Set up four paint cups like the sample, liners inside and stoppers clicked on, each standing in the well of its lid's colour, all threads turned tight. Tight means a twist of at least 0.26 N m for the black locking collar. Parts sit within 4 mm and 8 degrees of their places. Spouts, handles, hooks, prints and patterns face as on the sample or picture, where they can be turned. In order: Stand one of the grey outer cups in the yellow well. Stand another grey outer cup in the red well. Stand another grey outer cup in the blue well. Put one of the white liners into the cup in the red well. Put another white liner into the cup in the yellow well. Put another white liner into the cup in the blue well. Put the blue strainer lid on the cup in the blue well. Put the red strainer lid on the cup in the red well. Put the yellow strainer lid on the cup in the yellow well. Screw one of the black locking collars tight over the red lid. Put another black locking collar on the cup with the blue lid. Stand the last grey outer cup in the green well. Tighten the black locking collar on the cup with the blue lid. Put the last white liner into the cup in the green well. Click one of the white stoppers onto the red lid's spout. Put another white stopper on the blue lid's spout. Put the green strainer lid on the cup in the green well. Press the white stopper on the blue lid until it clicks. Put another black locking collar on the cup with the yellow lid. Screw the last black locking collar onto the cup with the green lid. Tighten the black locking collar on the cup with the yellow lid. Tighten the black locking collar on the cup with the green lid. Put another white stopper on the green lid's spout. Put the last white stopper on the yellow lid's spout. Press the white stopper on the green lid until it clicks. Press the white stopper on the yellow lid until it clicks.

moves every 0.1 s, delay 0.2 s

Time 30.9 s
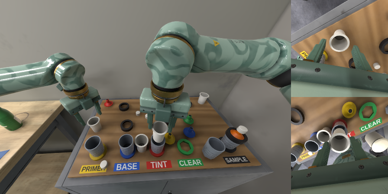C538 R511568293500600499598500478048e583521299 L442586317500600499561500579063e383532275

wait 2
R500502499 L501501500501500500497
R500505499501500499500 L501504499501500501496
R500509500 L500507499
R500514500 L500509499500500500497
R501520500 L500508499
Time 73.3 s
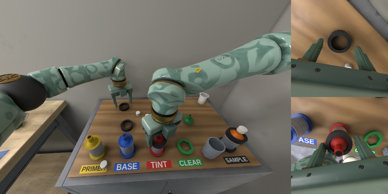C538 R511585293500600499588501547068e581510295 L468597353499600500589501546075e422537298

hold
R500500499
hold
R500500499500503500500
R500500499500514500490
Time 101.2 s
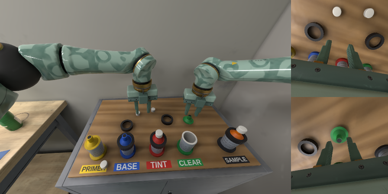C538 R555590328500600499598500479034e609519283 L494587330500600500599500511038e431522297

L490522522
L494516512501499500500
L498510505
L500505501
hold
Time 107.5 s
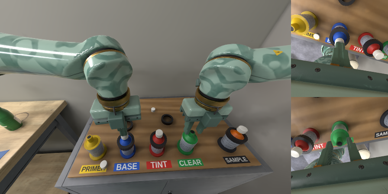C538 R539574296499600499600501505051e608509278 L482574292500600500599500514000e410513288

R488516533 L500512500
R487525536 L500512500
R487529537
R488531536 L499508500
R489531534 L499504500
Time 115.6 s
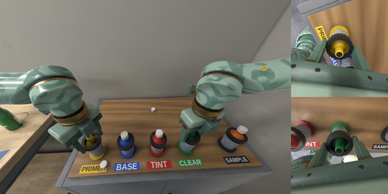C538 R540583295500600499595500531058e609513280 L453585291500600500546500589059e384523274

hold
R501500499
hold
R500500499
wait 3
R499502500 L501501499
R499503500 L501503499
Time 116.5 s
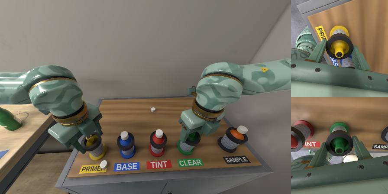C538 R540583294500600499595500531058e609513280 L453585291500600500546500589059e384523274

R500504500 L500504500
R501503499 L499503500
hold
R500501499 L500501500
R500501499499500500500
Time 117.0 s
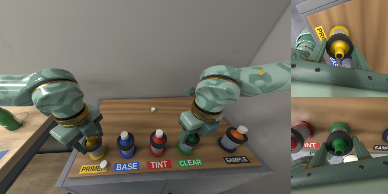C538 R540585295500600500595500531058e609514281 L453586291500600500546500589059e384524274

hold
hold
R500501499500514500500 L500501500500514500500
R500501499500530500500e500500500 L500501500500529500500
R500502500499542500500 L500502500500541500500
R500502500499549500500 L500502500500549500500
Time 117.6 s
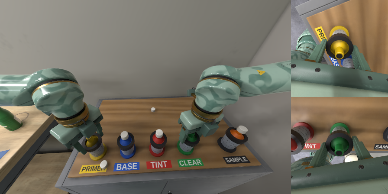C538 R540585295500600500599500516058e609514281 L453586291500600500559500581059e384523274

R500502500500553500500 L500502500500552500500
R500502500500554500500 L500502500500553500500
R500502500500553500500e501503501 L500502500500553500500
R500502500500553500500 L500502500500550500500
R500502500500554500500 L500502500500537500500
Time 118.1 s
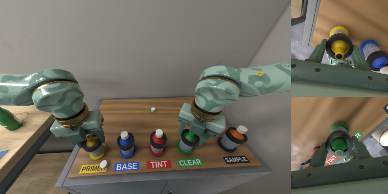C538 R540585295500600499571500430058e609516282 L453586291500600500600500502059e384521273

R500502500500554500500 L500502500500523500510
R500502500501553500500 L500502500500511500500
R500502500501554500500e502504501
R501503500500554500500
R501503500500553500500 L500499499500498500500
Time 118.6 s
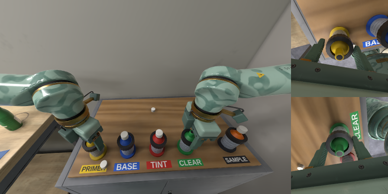C538 R540585295500600500478500402058e610519282 L453587291500600500589499454069e384520273

R500502500500553500500 L500500500500489500500
R500502500500554500500e499504502 L500500500500477500500
R500502500500554500500 L500499500500462500500e501499500
R500502499501554500500 L500499500500452500500
R500502499500553500500 L501499500500448500500
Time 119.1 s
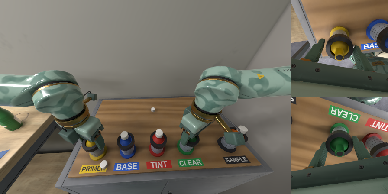C538 R540585295500600500406500467058e610521283 L453587291500600500598500478069e384520273

R500503500500553500500 L500500500500447500500
R500503500500554500500 L500500499500447500500
R500502499500554500500e502506501 L500500499500447500500
R500502499500553500500 L500500500500447500500
R500502499500550500500 L500499500500447500500
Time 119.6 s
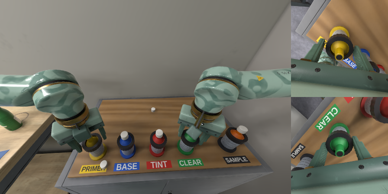C538 R540585295500600500422500563058e611525284 L454587291500600500571500570069e384523274

R500502499500538500500 L500499499500447500500
R500502499499523500500 L501500500500447500500
R500502499499511500500 L500500500500447500500
L500499500500447500500
L500500499500447500500
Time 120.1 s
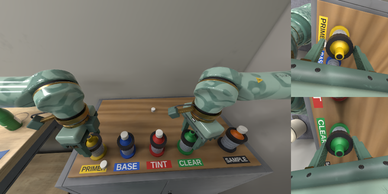C538 R540586295501600499479501598058e611528285 L454587291500600499478501597069e383528275

L500500499500447500500
L500499499500447500500
L500499500500447500500e500506501
L500500500500447500500
L500500500500447500500
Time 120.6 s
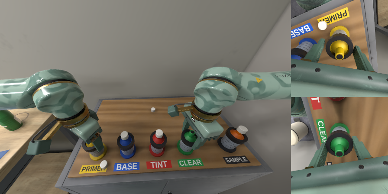C538 R540586295501600499481501598058e611528285 L454587291501600499405501532069e383532275

L500500499500447501500
L500500499500447501500
L501499500500447500500
L500499500500447500500
L500500499500447500500e500506501
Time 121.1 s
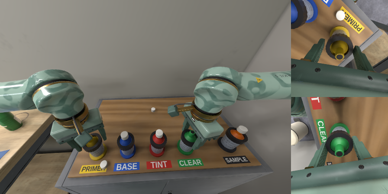C538 R540586295500600499481501598058e611528285 L453587291500600500423500436069e383537276

L500500499500447500500
L500499500500447500500
L500500500500448500500
L500500499500455500500
L500500499500465500500
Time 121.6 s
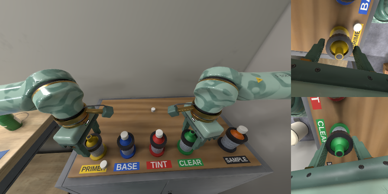C538 R540586295501600499481501598058e611528285 L454586291500600500513500401069e383542277

L500500500500480500500
L500499500
hold
hold
R500502499500500500510 L500500499500500500483
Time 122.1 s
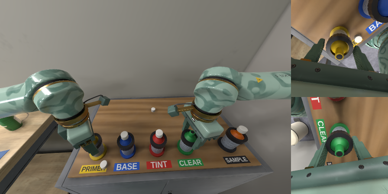C538 R540586295501600499481501598058e611528285 L453586291500600501554500416069e384544277

hold
hold
hold
L500500500500503500500
L500500500500514500490
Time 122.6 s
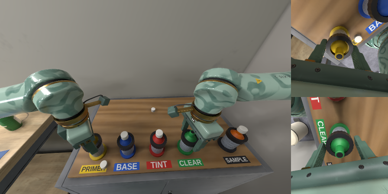C538 R540586295501600499481501598068e611528285 L453586291500600500554500416058e384544277

R500500500500498500500 L500501500500527500500
R500500500500489500500 L500501500500539500500
R500499500500477500500 L500501500500547500500
R500499499500464500500 L500502500500550500500
R500500499500453500500e500491498 L500502499501551500500
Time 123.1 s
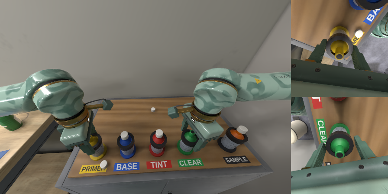C538 R540586295501600499469501595068e611528285 L453586291500600500510500400058e383541277

R500500500500449500500 L500502499501551500500
R500499500500448500500 L500502500500551500500
R500499500500448500500 L500502500500551500500
R500500500500448500500 L501502500500551500500
R500500500500449500500 L501502500500551499500
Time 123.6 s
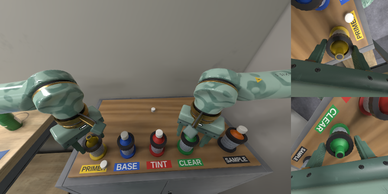C538 R540586295500600500406500534068e611524284 L453587291500600500423500436058e383536276

R500499500500449500500e498492498 L500502500500551499500
R500499500500448500500 L500502499500551499500
R500499500500448500500 L500502499500551499500
R500499500500448500500 L500502499500551500500e500490498
R500500499500448500500 L500502499500551500500
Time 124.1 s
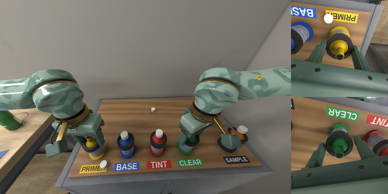C538 R540586295500600500420500440068e610520283 L453587291501600499404501527058e383532275

R500500500500448500500 L500502500500550500500
R500499500500448500500 L500502500500550500500
R500499500500448500500e499494498 L500502500500551499500
R500500500500448500500 L500502500500551500500
R500499500500449500500 L500502500500551500500
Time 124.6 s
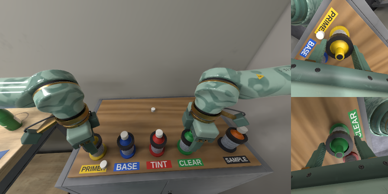C538 R540586295500600500507500400068e610518282 L453587291500600500468501595058e383527274

R500499500500449500500 L500502500500551500500
R500500499500448500500e498493498 L500502500500551500500
R500500499500448500500 L500502500500551500500
R500499500500448500500 L500502500500551500500
R500499500499449500500 L500502500500551500500
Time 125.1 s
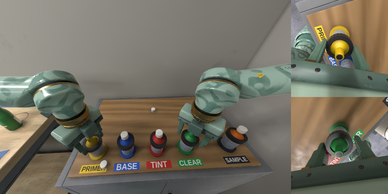C538 R540586295499600500587501452068e609515281 L454587291500600500560500580058e384524274

R500499500500456500500 L500502500500551500500
R500500500500466500500 L500502500500549500500
R500500500500481500500 L500502500500540500500
R500500500500494500500 L500502499500529500490
L500501499500516501490
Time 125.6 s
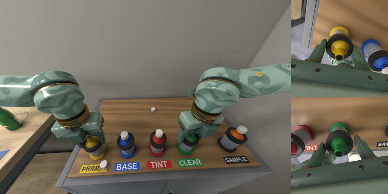C538 R540586295499600499596501529068e609515281 L453587291500600500600500504060e384521273

L500501498500508501490
hold
R500499500500500500483
hold
hold
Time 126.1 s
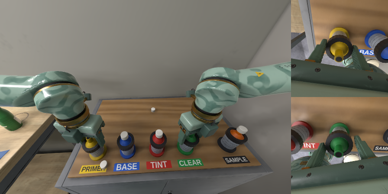C538 R540586295499600499595501531066e609514281 L453588291500600500599500488058e384521273

hold
R499500499501502500500
R499500499501513499490
R500500499500525500500
R500500500500537500500e502502500
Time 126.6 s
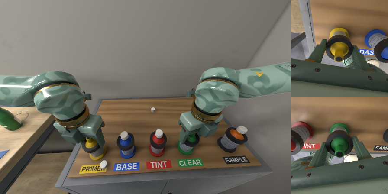C538 R540586295500600499597500523058e609514281 L453588291500600500599500487058e384521273

R500501500500544500500
R500501499500547500500
R500501499500548500500
R500501500500547500500e500503501
R500502500500547500500
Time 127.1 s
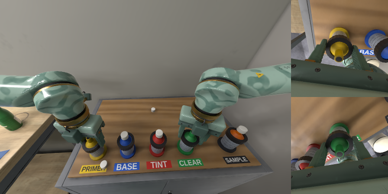C538 R540586295499600499583500444058e610517282 L453587291500600500599500487058e384521273

R500501500501548500500
R500501500501548500500
R500501500500547500500e500503501
R500501500500546500500 Le502495500
R501501499500539500490
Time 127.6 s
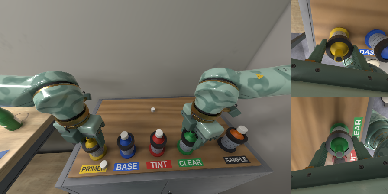C538 R540586295499600500511500401059e610518282 L453587291500600501599500487058e384521273

R501501499501527500490
R500501499500515500490
R499501500500507500500
hold
hold
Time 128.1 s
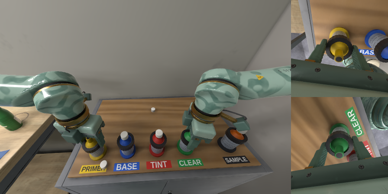C538 R540586295500600500473500404058e610519282 L453587291500600500599500487058e384520273

hold
hold
R500500499500503500516 L500501498499504500516
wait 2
R500500500
R500498500 L500498500500500500500
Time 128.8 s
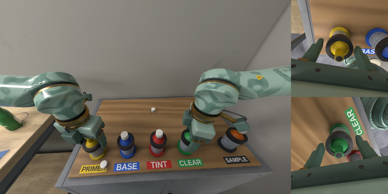C538 R540587295500600500471500404074e610519282 L454588291500600500599500484074e385520273

R500494500 L500494499
R500487500 L500486499500498500500
R500478500500499500500 L501477498500497501500
R498472503500496500464 L503472496500494501500
R494470509500492500500 L505471493500491500500
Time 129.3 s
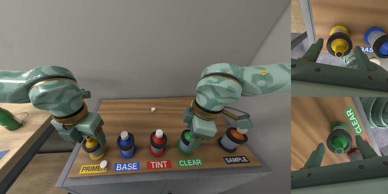C538 R540581295500600500471500404074e610517281 L454582291500600500599500487074e385517272

R489477518500488499500 L507479490500487500464
R484488528500485499500 L510491487500484500500
R480501535500483500500 L512503486500483499500
R478511540500482500500 L513514485500482499500
R477518542500482500500 L512525486500482500500
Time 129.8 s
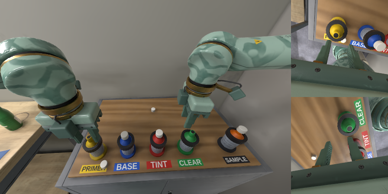C538 R533572307500600499494499400038e602511286 L458574285500600500599500512038e387513272

R476522542501483500500 L510535488500483499500
R477525541501483500500 L507539491499487499500
R477526540501483501500 L503538495500493499500
R477527540501483501500 L501530498500497500500
R478527539501483500500 L500518499500499500500
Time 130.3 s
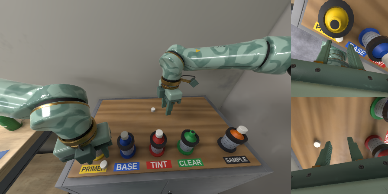C538 R520584330500600499527499404038e584518297 L463592279500600500593500538038e392522281

R481525533501484500500 L500508500
R486521525501486500500
R491514515501490501500 L500500499
R496507507501494501500
R499503502501496500500
